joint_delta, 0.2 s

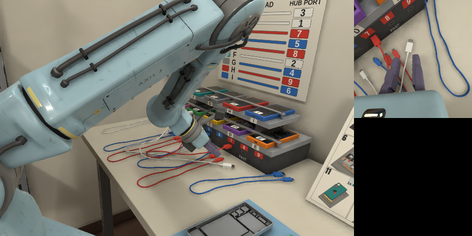R joints 48 57 50 122 86 -87 166, 551 -205 880, 37 -65 -67, -87 -49 -1, 25. Torso joints 529. Base. Camera -95 -330 1213, 88 33 -34, 37 -93 3

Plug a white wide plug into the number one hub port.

R500513491485490503496503 B500500500
